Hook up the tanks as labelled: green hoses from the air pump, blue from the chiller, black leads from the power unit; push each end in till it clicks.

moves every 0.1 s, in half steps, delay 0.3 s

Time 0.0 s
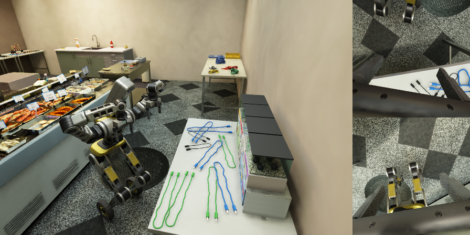C527 R414673524500600500440500420110e351631491 L455668588500600500560500580110e464632658

hold
R500496500 L500496500
R500486500e500486500 L500486500e500486500
R500474500e500472500 L500472500e500472500
R500462500e500462500 L500460500e500460500
R500452500e501458502 L500452500e499458498
R500448500e501456502 L500448500e499456498
R500454500e500456500 L500454500e500458500
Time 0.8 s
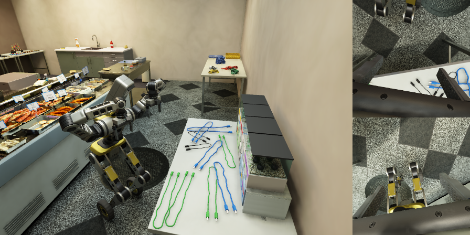C527 R414668524500600500440500420110e351628491 L455664588500600500560500580110e464629657

R500458500e500458500 L500460500e500458500
R500460500e500458500 L500462500e500458500
R500458500e500458500 L500460500e500458500
R500460500e500458500 L500458500e500458500
R500458500e500458500 L500458500e500458500
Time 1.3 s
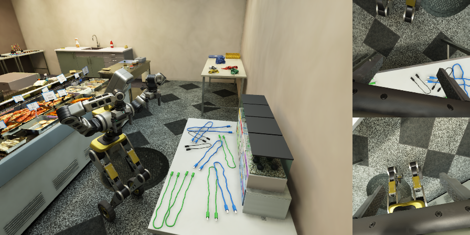C527 R414655524500600500440500420110e351614491 L455650588500600500560500580110e464615657

R500456500e500458500 L500456500e500458500
R500458500e500458500 L500458500e500458500
R500460500e500458500 L500460500e500458500
R500462500e499458498 L500462500e500458500
R500468500e499460498 L500468500e501460502
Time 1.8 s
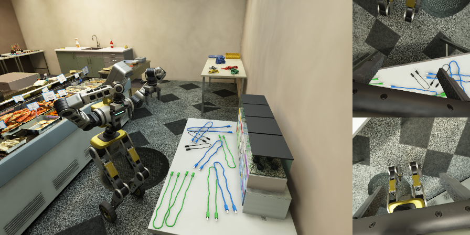C527 R414644524500600500440500420110e351605491 L455640588500600500560500580110e464606657

R500478500e500470496 L500478500e502470503
Re501486497
hold
hold
hold
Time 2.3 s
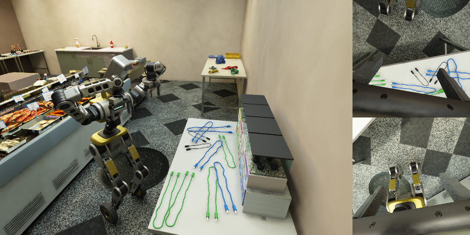C527 R414636524500600500440500420110e351595491 L455632588500600500560500580110e464596658

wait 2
L502504499499498503500
L506510494495494507500
L511520491493490513500e522528506
L515528489491486517500e532540507
L516534488488480520500e534548511
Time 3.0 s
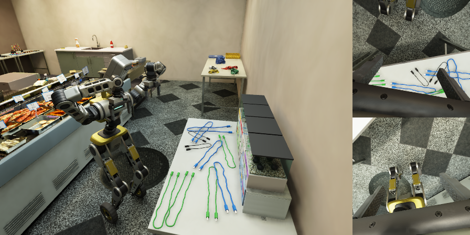C527 R414636524500600500440500420110e351595491 L455632588499600500560501580110e464596658

L521540488489476525500e532554516
L524546489488472527500e532564521
L526552490488466532500e531572526
L527558491487460535500e523576533
L530564497490456535500e514578538
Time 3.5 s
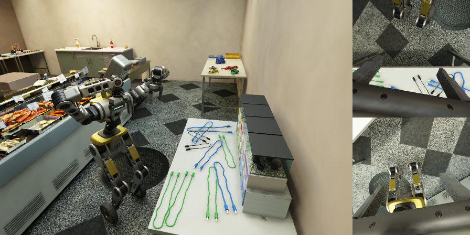C527 R414636524500600500440500420110e351595491 L460641585481598488542519589110e473610661

L533568502493452536500e506580543
L534570508495448535500e496578546
L533572514499446535500e486572549
L532572521503446533500e477562549
L532572528504446532500e469554552
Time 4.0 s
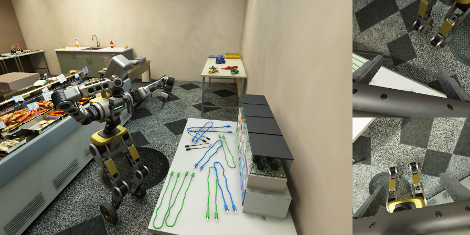C527 R414636524500600500440500420110e351595491 L467656584461587470502533594110e477627669

L531572535507446528500e462540551
L527568540509450525500e461528549
L524562542510454522500e460520543
L519556542511458519500
L516548541512462516500
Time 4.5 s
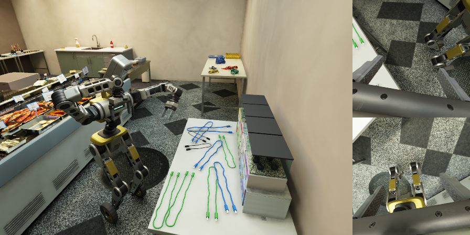C527 R414636524500600500440500420110e351595491 L476676590456575451447523582110e470642682

L512540537510470513500
L510532531508476509500
L507522524506482506500
Re500500500 L503512514504490503500e491492508
L501506506503496501500
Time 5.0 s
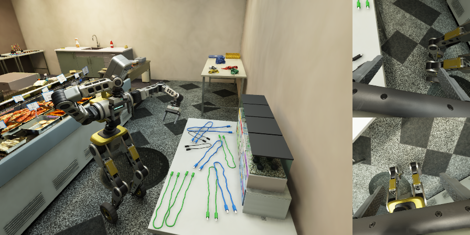C527 R414636524500600500440500420110e351595491 L481691602464574442417503556110e459646693

hold
hold
hold
hold
B500500494
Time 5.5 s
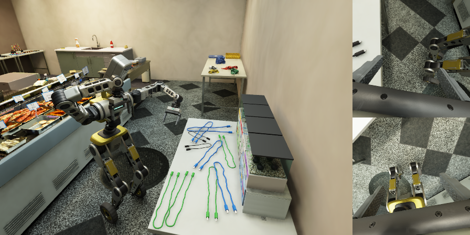C527 R414636524500600500440500420110e351595491 L482693604467574442413500550110e458645694

B500500482
R499500498 L501500497 B500500467
B500500453
B500500441
L499500498 B500500433
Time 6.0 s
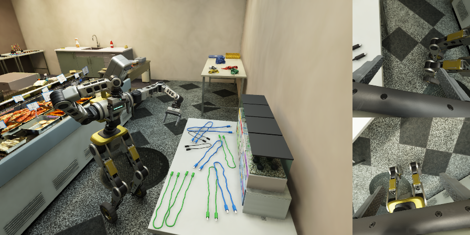C527 R410636522500600500436500423110e346595492 L482693599464574444416500554110e463645690

R497500499 B500500429
B500500427
B500500429
B500500435
B500500444
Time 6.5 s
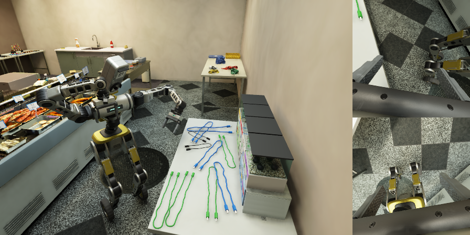C527 R392636515500600500421500439110e326595499 L480693574453574453430500571110e479645670

B500500455
R503500501 B500500468
L501500502 B500500484
R503500501 L502500503 B503500498
B511500508
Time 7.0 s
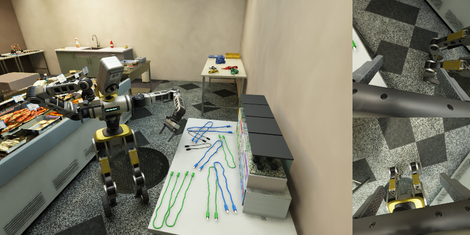C527 R374636512500600500410500457110e305595511 L472693551444574464446500584110e493645644

B521500515
B532501521
B542501527
L502500499 B551501533
B557502538
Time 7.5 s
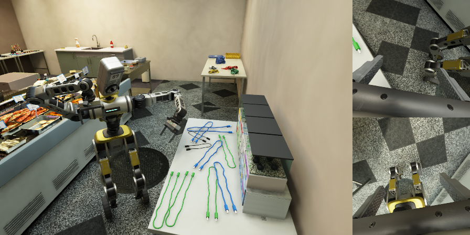C527 R380636505500600500411500455110e309595503 L477693547445574463444500583110e495645638

B562503542
R503500501 B566503544
B568503545
B568503545
B566502544
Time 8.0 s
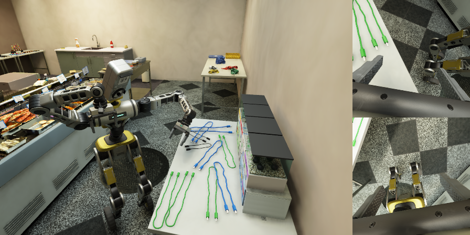C527 R405636483500600500417500444110e331595476 L495693537450574456434500575110e501645631

B563502542
B558502539
B551502534
B543501529
B534501523
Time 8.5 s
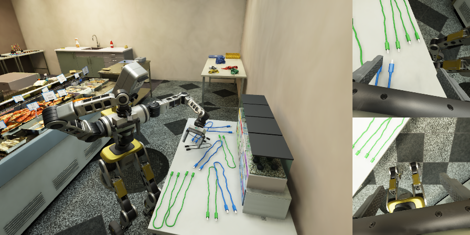C527 R440636459500600500427500431110e369595440 L521693527458574448423500564110e511645620

B524501516
B513500508
hold
hold
hold
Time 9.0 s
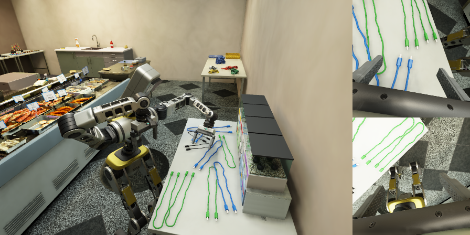C527 R461636449500600500434500425110e395595422 L536693523462574445418500557110e518645615

hold
hold
hold
hold
R491502489 L499504498500500500460
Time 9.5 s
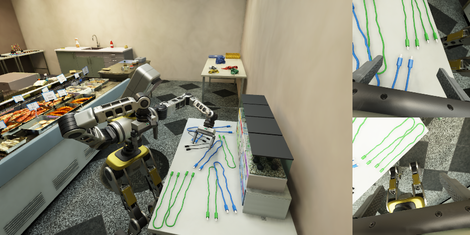C527 R461636449500600500434500425110e396595421 L535693523462574445418500557110e519645615

R483502473 L498506497500500500460
R466504452 L497508495500500500460
R454504434e446534478 L497510495500500500462
R446506420e437540478 L495516496
R441506416e435546479 L494524494
R440506414e439548482 L496530493
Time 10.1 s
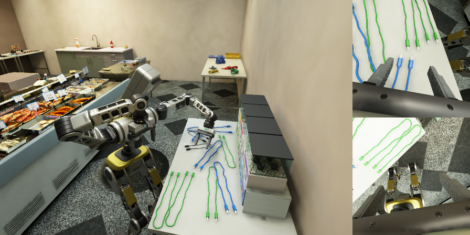C527 R457637443500600500434500425110e391598418 L535694523462574445417500556070e519645615

R440506414e444548486 L496532493
R440506414e450548489 L496534493
R440506414e455546493 L494534494
R442506413e455534502 L497534495500502500500
R442506413e457514513 L498534497
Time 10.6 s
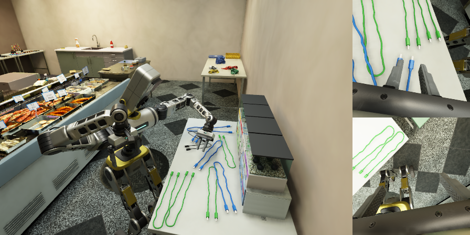C527 R442638421500600501434501425110e375610413 L534701521462574445418500557031e520646613

R440504414e459506516 L498532497
R440504414e468502516 L497528499
R444506417e476502514 L499522498
R448504424e484500509 L501516497
R460502442e491500505 L500512500
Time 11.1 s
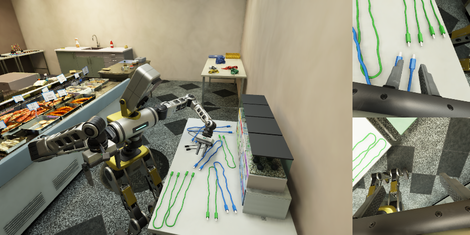C527 R425640399500600501434501425110e363618415 L533710520462574445418500557031e523647611

R475500464e497500502 L500510500
R490500483e499496503
Re500498500 L500502500
hold
R500500500
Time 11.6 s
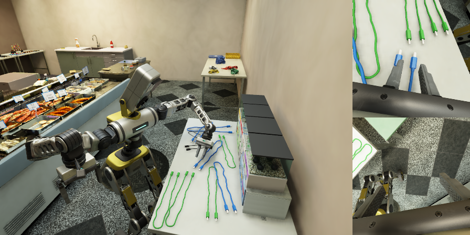C527 R413641382500600501434501425110e359619417 L533714519462574445418500557031e524648610

L499502498
L493510495
L483522491500498500500
L476540486
L475552484500496500500
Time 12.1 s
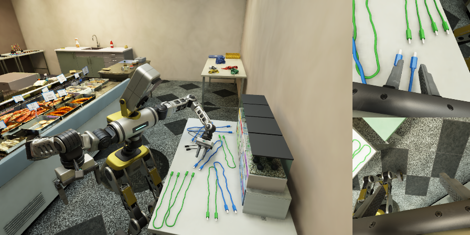C527 R413641381500600500434500425110e359619417 L533714519462574445418500557031e524648610

L482550489
L493536495
L500520500500500500500
L500506500
hold
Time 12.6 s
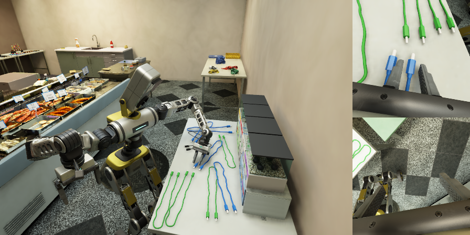C527 R413641381500600500434500425110e359618417 L528725516463574444417500556031e526650607

L500500500500500500468
hold
hold
hold
hold
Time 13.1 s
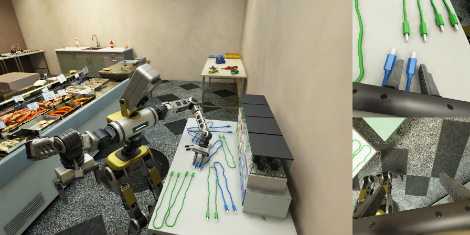C527 R413641381500600500434500425110e359618417 L527727516463574444417500556027e527651606

hold
L501486497
L503468494500498500500
L511452482500486500500
L517446472500474500500
L520454466500466500500
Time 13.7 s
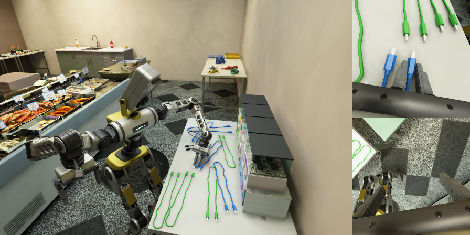C527 R413641381500600500434500425110e359618417 L528725516463574444417500555016e526650607

L521466463500462500500
L522474462500460500500
L524478461498460501500
L526482460500460500500
L526486460500460500500
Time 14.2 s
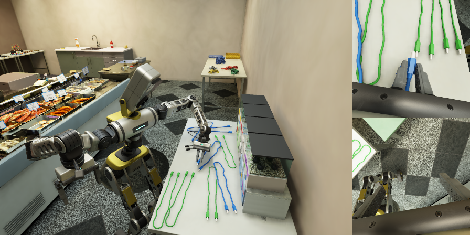C527 R413641381500600500434500425110e359618417 L532715509477574437406500535016e525649608

L526488460500460500500
L526490460500460500500
L529492458500458500500
L529494458500458500500
L529496458500458500500e531510453
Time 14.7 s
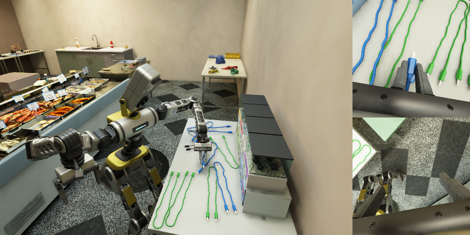C527 R413641381500600500434500425110e359618417 L538710498501574433400500499016e529650604

L530496460498460501500
L530498460498460501500
L530500460500458500500
L531502462500458500500
L531504462500460500500
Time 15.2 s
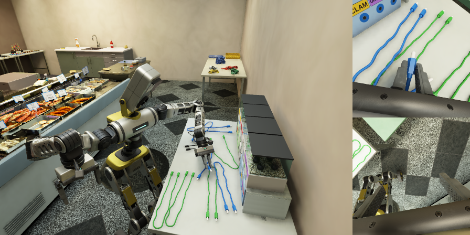C527 R413641381500600500434500425110e359619417 L546708487525574438407500463016e536653592

L531506462500460500500
L531506462500460500500
L530508464500460500500e510512423
L531508466500460500500
L533508465500460500500
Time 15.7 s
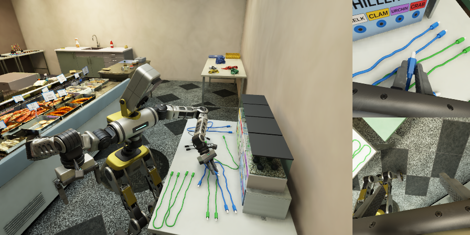C527 R413641381500600500434500425110e359618417 L554709476546574451427500432016e542659574

L533512465500462500500
L536516466500462500500
L541518467500462500500
L549522468500472500500
L551524472500482500500
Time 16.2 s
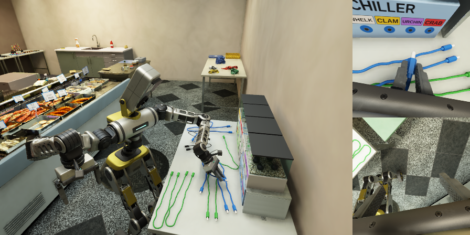C527 R413641381500600500434500425110e359618417 L562712467560574471456500410016e542663553

L546520479
L534514488
L518508495
L506502499
hold
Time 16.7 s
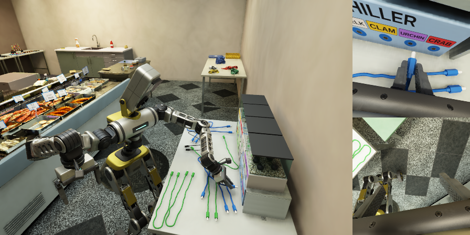C527 R413641381500600500434500425110e359618417 L575717459565575485477500403016e539666539

hold
L506498499
L514498497
L518500495
L516500496
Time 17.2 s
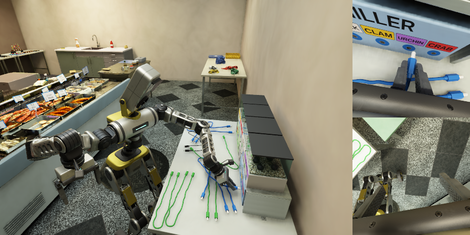C527 R413641381500600500434500425110e359618417 L577718458565574485477500403016e538667538

L519500496499498498500
R502500499 L523500496
L526500497
hold
hold
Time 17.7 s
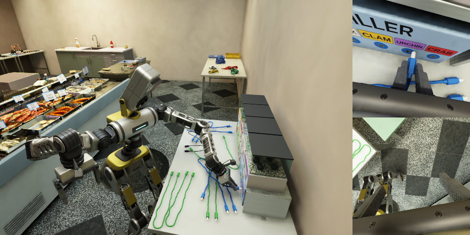C527 R412641381500600500434500425110e359618417 L579718458564575485478500403016e538666537

L513500499
L504498503
L497488504
L496480505
L500484500
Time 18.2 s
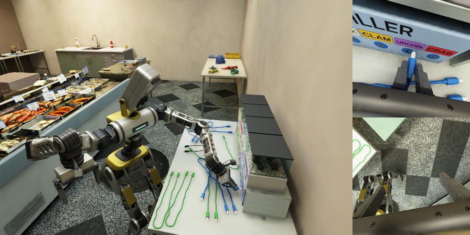C527 R413641381500600500434500425110e359619417 L579718457564575485478500402016e538666537

L508494498
L512500498
L512500498
L514500497
hold
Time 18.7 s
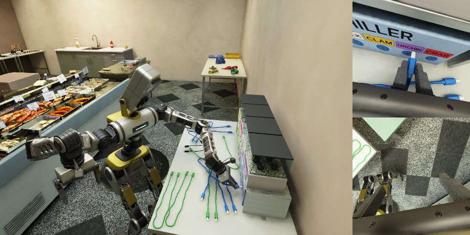C527 R413641381500600500434500425110e359618417 L579715458565574485478500403016e539665538

hold
L503500501
L492500502
L492504502
L496506500
L506504499
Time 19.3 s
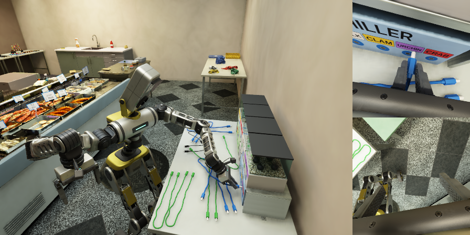C527 R413641381500600500434500425110e359619417 L579715458565575485478500403016e539665537

L511502499
L512500498
L512500498
L514500497
hold
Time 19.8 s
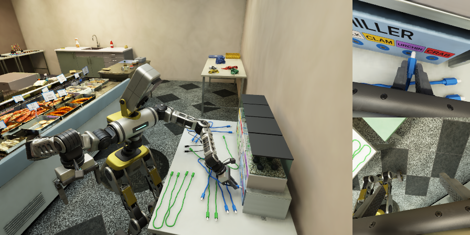C527 R413641381500600500434500425110e359618417 L579716458565574485478500402016e539666538

hold
L502500499
L492498502e504494503
L492496502
L496490500
L506492499
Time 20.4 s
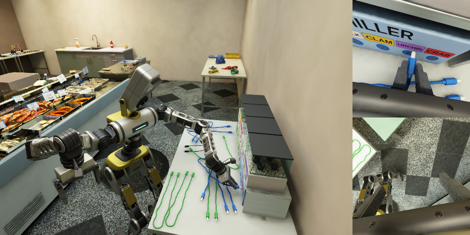C527 R413641381500600500434500425110e359619417 L579716458565575485478500402016e538666537

L512496498
L512500498
L512500498
L514500497
hold
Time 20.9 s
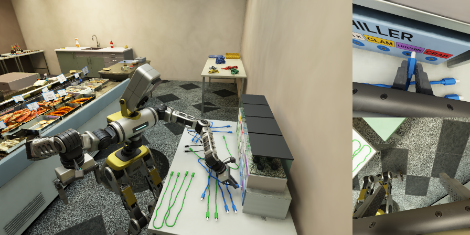C527 R413641381500600500434500425110e359618417 L579715458565574485478500402016e539664537

hold
L502500499
L492500502
L492498502
L496496500
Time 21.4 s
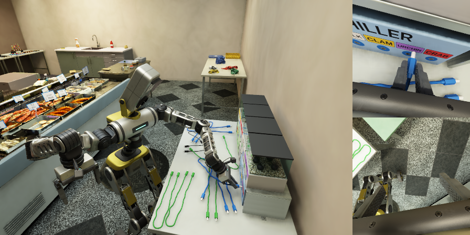C527 R412641381500600500434500425110e359619417 L579715458565575485478500402016e539664537

L506496499
L511498496
L512500498
L512500498
L514500497
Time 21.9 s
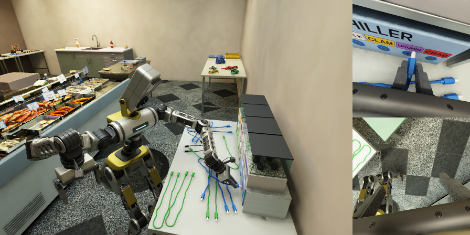C527 R413641381500600500434500425110e359619417 L579714458565574485478500403016e539664538

hold
hold
L508500498
L502500499
L490500503
L479498507
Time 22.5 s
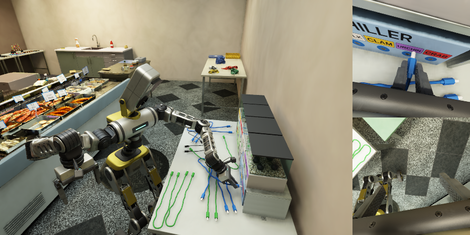C527 R412641381500600500434500425110e359619417 L579714458565575485478500402016e539664537

L482498517
L497496527
L508498551
L514502575
L517510591
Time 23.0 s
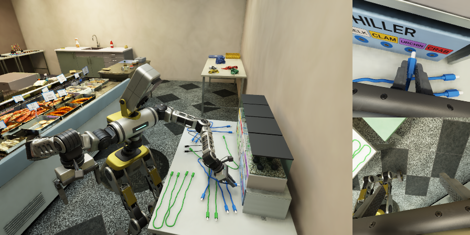C527 R413641381500600500434500425110e359619417 L576714460566574485478500403016e540664540

L518516598
L518522598
L519526595e495488588
L516536585
L513540573
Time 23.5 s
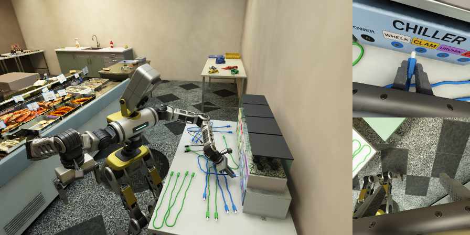C527 R413641381500600500434500425110e359619417 L581716482566574485478499403016e542664559

L508540546
L505530520501500502510
L501518506503500501507
hold
hold
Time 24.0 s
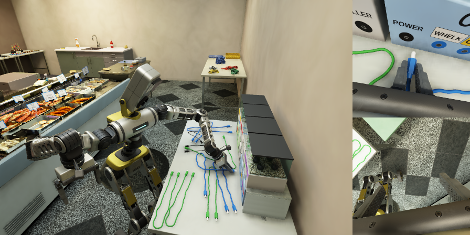C527 R413641381500600500434500425110e359619417 L584725500565574485478499403017e540663577

hold
L502500499
L502502499
hold
hold
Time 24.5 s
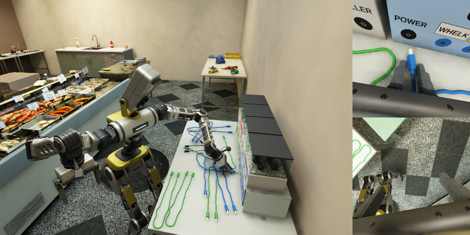C527 R413641381500600500434500425110e359619417 L584727500565575485478500403023e540664576

L500500500500500500477
hold
hold
hold
hold
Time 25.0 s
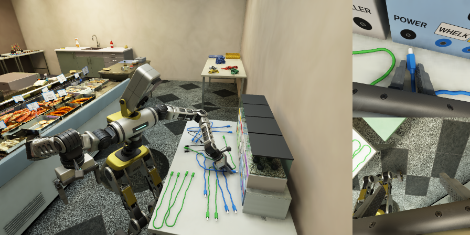C527 R413641381500600500434500425110e359619417 L584727500565575485478500403017e540664576

hold
L500500500500500500510
L500500500500500500507
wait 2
L504500500
L515500498
L519500496
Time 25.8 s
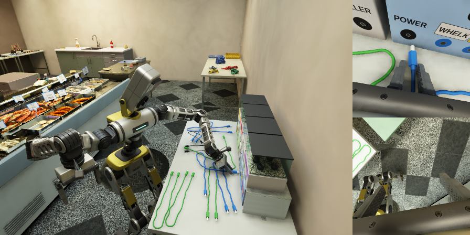C527 R413641381500600500434500425110e359619417 L584727500565575485478500402023e540664576

hold
hold
L500500500499500498477
hold
hold
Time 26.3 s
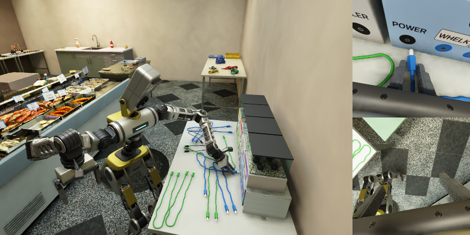C527 R413641381500600500434500425110e359619417 L587727500565575485478500403023e540664575

hold
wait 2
L500486500
L498468497
L485444481
L469430465
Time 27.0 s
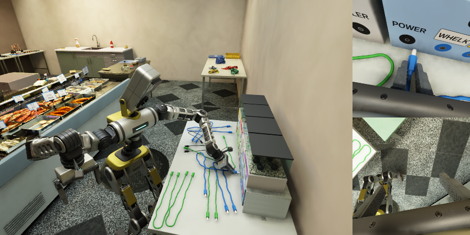C527 R413641381500600500434500425110e359619417 L587727500565574485478500403016e540664576

L452434444
L444450428e513492438
L441470416e511498418
L444488410e505506407
L456512405e497516405
